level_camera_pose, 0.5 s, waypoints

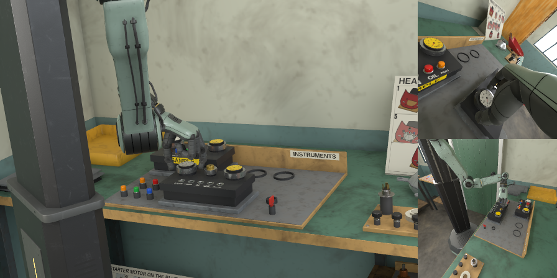R -124 641 1886, 0 100 0, 98 0 -19, 45, tips 20 12 149, 19 99 150, 8 53 86, -13 49 77. Base. Camera 747, -3 29 96, 100 9 0
R469660722500600500598500481045t500500500i500500500m500500500r500500500 B500500500

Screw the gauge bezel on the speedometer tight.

R469660721500600500585500553044t500501500i500501500m500500502r500499503
